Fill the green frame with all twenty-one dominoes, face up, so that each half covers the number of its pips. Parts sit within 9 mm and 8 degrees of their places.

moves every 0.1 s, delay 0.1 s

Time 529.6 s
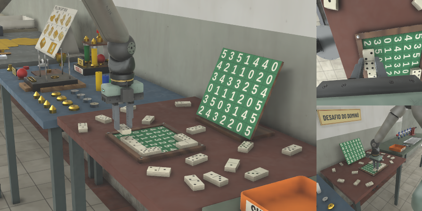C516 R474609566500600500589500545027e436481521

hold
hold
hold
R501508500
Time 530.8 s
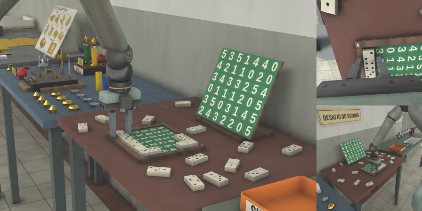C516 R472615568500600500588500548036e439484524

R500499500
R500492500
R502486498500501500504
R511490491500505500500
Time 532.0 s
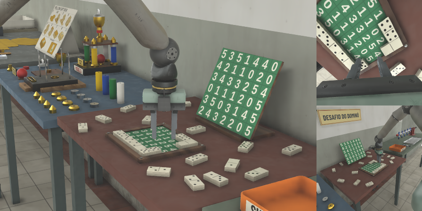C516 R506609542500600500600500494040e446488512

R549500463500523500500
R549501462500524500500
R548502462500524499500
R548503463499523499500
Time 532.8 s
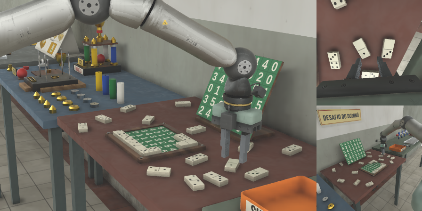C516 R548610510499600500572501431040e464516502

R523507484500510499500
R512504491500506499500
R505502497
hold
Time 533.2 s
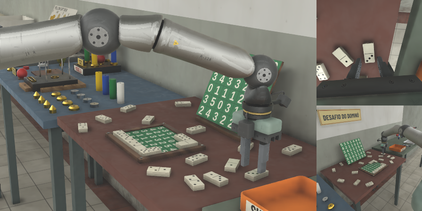C516 R556613504500600500562501421040e468532500

R500500500
hold
R500501500
R500508500500499500500
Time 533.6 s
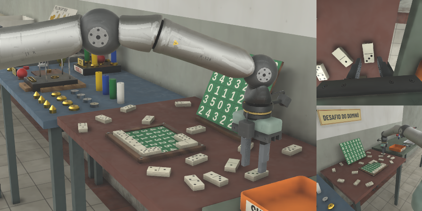C516 R556613503500600500562500421040e469532500

R499513500
R499510500
R500504500500500500460
hold
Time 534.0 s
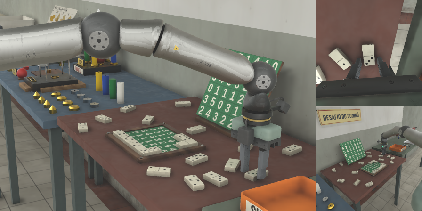C516 R556617503500600500562500422039e469534500

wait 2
R500498500
R500489500
R499480502
R490479510
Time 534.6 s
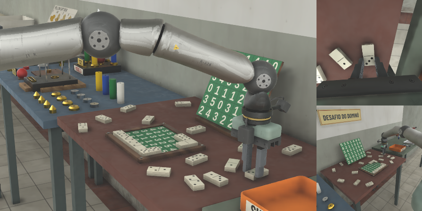C516 R556615503500600500562500422027e469533500

R478484520500501500500
R465488531499502500500
R457493539500503500500
R454495542500503500500
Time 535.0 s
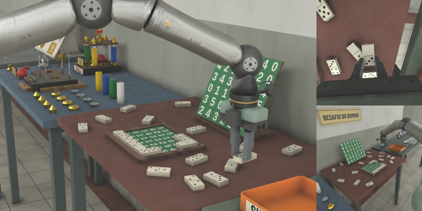C516 R547608512500600500561500421027e463515504

R453497542500503501500
R453498542500503501500
R453499542500503501500
R454499542500503501500
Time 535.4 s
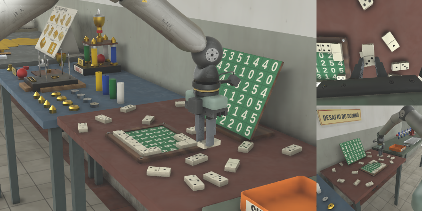C516 R527606530501600500557500418027e453497513

R454500542
R454501542500502500500
R454501542500503500500
R454502542500503500500
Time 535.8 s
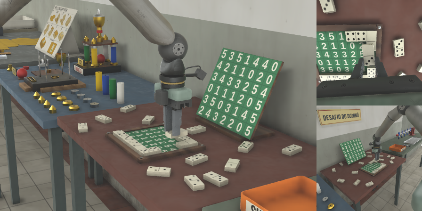C516 R507606549500600500554500416027e443488523

R454503541500503501500
R457504539500503501500
R462505535
R470506527501502500500
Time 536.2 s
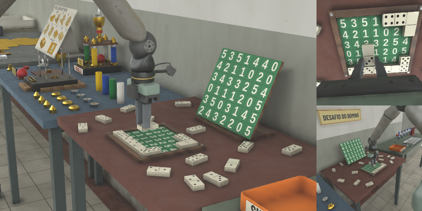C516 R487607567500600499550500413027e434483533

R479506519
R489503510
hold
R500500500
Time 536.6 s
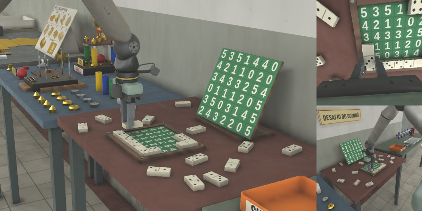C516 R477610576500600500548500413027e430483539

hold
hold
hold
R500508500
R500516500500501500500
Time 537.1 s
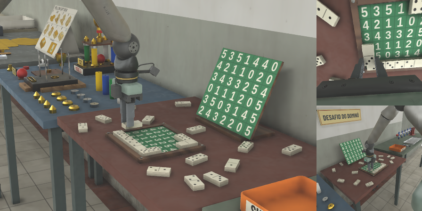C516 R477610576500600500548500413027e430483539

R498513500
R497505500
hold
R499501500500500500510
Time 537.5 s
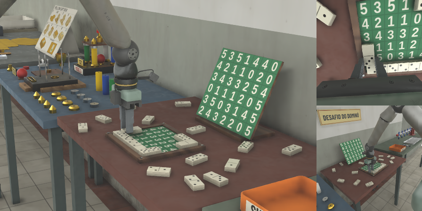C516 R476614576500600500548500412027e432485540

R499500500500500500509
R500500500
hold
R500499500
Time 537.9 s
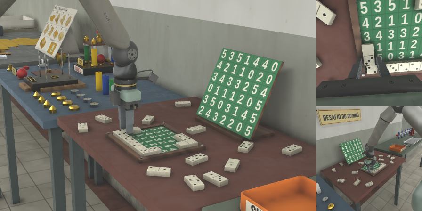C516 R476615576500600500548500412036e432485541

R500492500
R502486499500499500504
R513489495500497499500
R526496491500495499500
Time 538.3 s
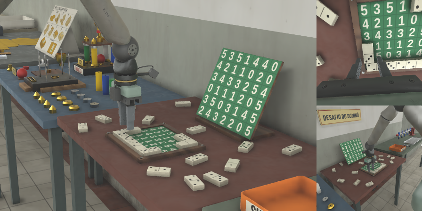C516 R477611575500600500549500413040e431483539

R541498485501492499500e521509483
R551495482502490498500e525512478
R555495480502489497500e525514479
R555497481502488497500
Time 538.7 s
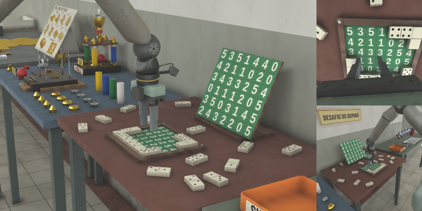C516 R496609569503600502559500420040e438487533

R555498481502489497500
R554499481502489498500
R554500481502489498500
R555501480502489497500
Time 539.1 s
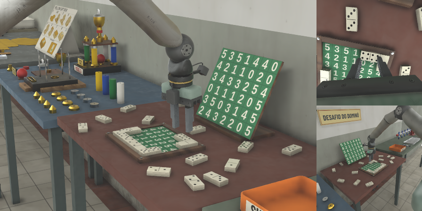C516 R520608560505600506573500431040e449496524

R555502480503489497500
R554503482503489498500
R552505482502490498500
R547505485502491498500
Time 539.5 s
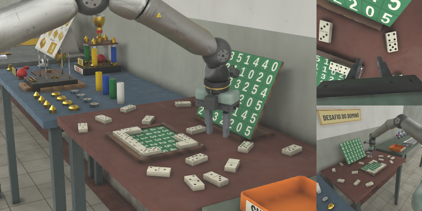C516 R544609552506599511583500445040e461512517

R537506488502493498500
R526507491502495498500
R513505495501497499500
R505502499
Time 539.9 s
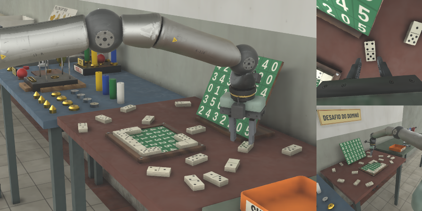C516 R558612546507599514588500453040e468533516

hold
hold
R500499500
hold
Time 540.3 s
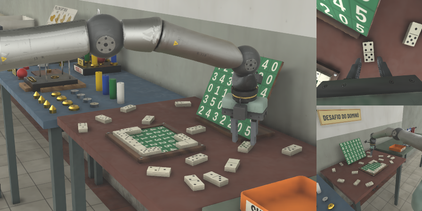C516 R558612547507599514588500453040e468536516

R500504500
R500512500
R500514500
R500508500
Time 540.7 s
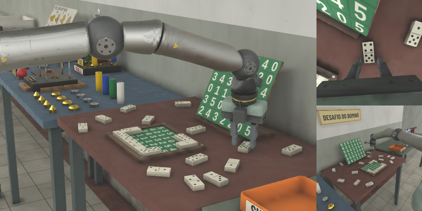C516 R558616546507599514588500453040e469537516

hold
R500500500
R500500500500500500460
hold
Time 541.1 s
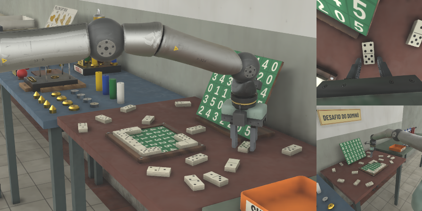C516 R558617546507599514588500453037e469538516

hold
hold
R500498500
R500489500
R498480500500501500500
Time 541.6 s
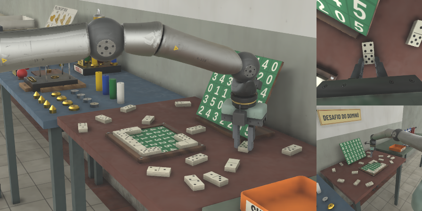C516 R558616546507599514588500453027e469538516

R488478499500504500500
R475482498500507500500
R462487496500511500500
R454492495500514500500
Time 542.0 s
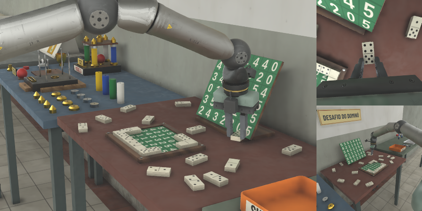C516 R551607546509599513584500447027e465522513

R448496495500515501500
R445499495500516501500
R446501495500516501500
R446502495500515501500
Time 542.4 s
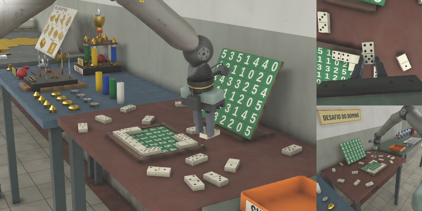C516 R528606544512599511569500428027e453498512

R449505495500514501500
R454506496499513501500
R464508497499511501500
R474508498500507501500
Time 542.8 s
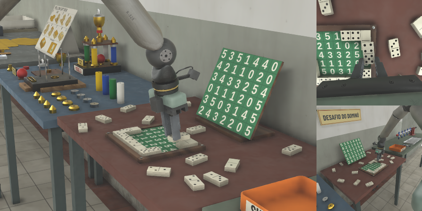C516 R507608542514599508553500415027e442485515

R486505498500504501500
hold
R500500501500500500500
hold
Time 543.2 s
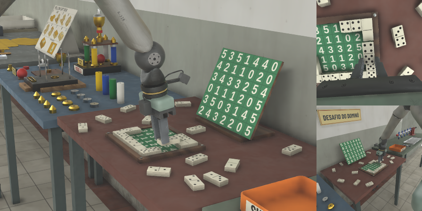C516 R502609541514599507548500412027e439482517

R500501500
R500506500
R500510500
R499509499
R498505498
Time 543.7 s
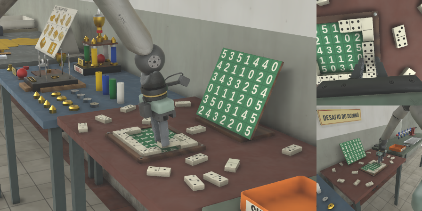C516 R502612542514599507548500412027e441484517

R498502499
R499501500500500500510
R500500500500500500509
hold
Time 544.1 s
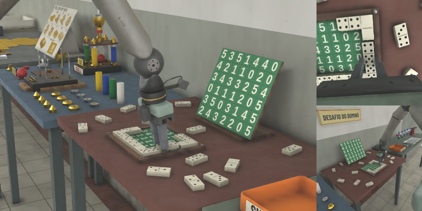C516 R502613541514599507548500412036e441484517

hold
R500499500
R500493500
R501487500500500500503
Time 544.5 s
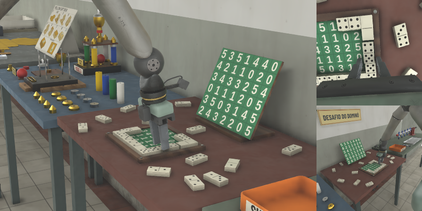C516 R502613541514599507548500412036e441484517

R512489500501499498500
R526496501501497495500
R541499501501496493500
R552497501502495491500
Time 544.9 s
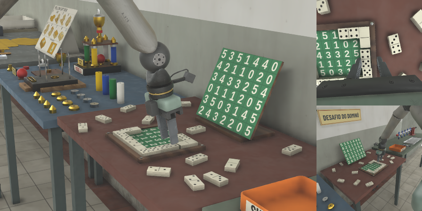C516 R509609541518598509551498414039e441484516

R558495501503494489500
R558495501503494489500
R558496502504495489500
R559498501504495489500
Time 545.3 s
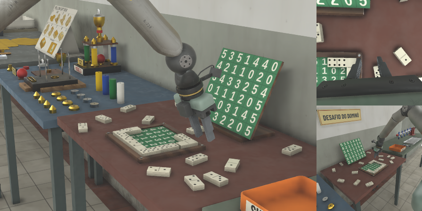C516 R534607542532594515557494418039e449492512

R559499500504495489500
R559499501505495490500
R558500502505495490500
R558502502505495489500
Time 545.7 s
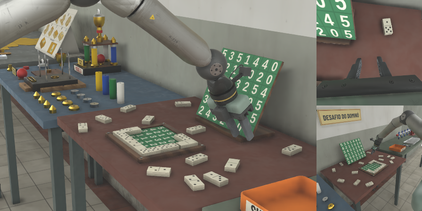C516 R560607542544587524562490422039e459507506

R555503502505495490500
R551504500505496491500
R540506500504497493500
R528508501503498495500
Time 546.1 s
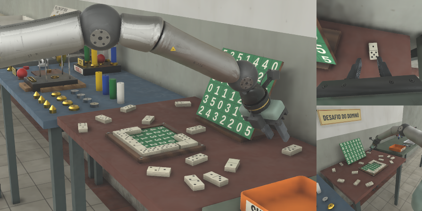C516 R583608542553579532566487426039e468530503

R515505501
hold
R501499500
hold
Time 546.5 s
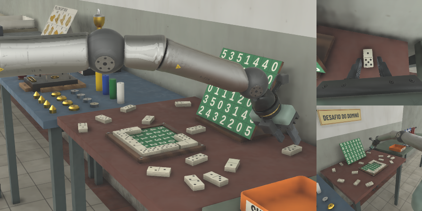C516 R588610543555576535566486426039e470543505

hold
R500511500
R500520500
R500516501
R500504500500500499461
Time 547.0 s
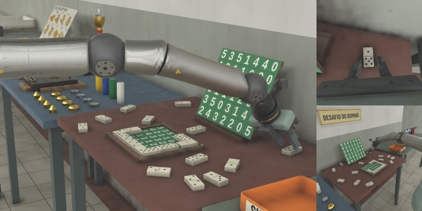C516 R588615543555576535566486426039e470546505

R500500500
hold
hold
R500498500
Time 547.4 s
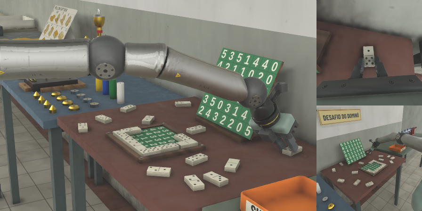C516 R588615543555576535566486426027e470547505

R500490500
R498481501500502500500
R489482503500507500500
R479487505500512500500
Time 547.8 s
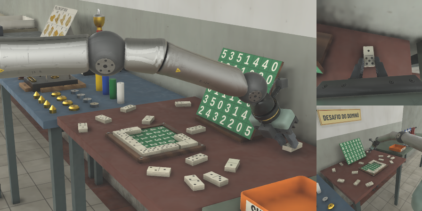C516 R588611543556576534565486426027e470542505

R468493508500518501500
R458496510500525501500
R454497511499528501500
R456495513499528500500e462469583
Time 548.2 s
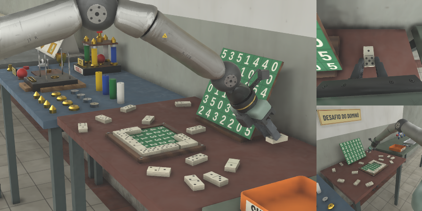C516 R575608547562576519543487411027e463517516

R459496517499528500500e458486582
R457497521499530500500e454500582
R454498525499532500500e450511579
R450499526499533500500
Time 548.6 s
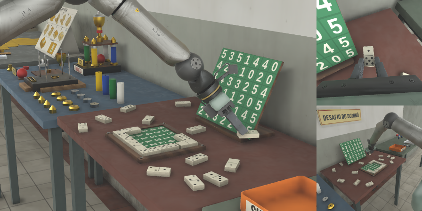C516 R556606553564576491503487401027e445508550

R448501527499535500500
R447502528499535500500
R446504528499535500500
R447505527499534500500
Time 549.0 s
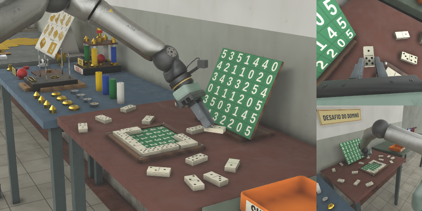C516 R534606564552576461454487412027e426517575

R451506526499531501500
R458507522499526501500
R468505516499520501500
R480504511500512501500
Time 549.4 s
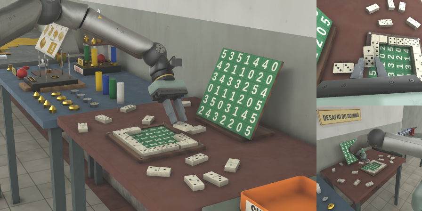C516 R513608574529576442419487443027e418526583

R492502505500505501500
hold
hold
R500501500500500500500
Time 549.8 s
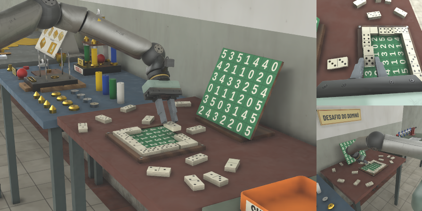C516 R508608577522576438413486452027e418528584

hold
R500504500
R500511501500501500500
R501514500
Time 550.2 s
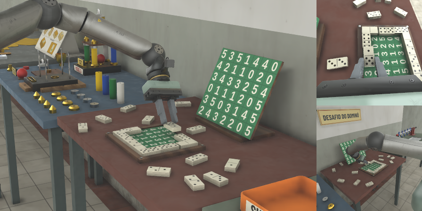C516 R508609577522576438413486452027e418528584

R503509499
R502503499
hold
R500500500500500500510
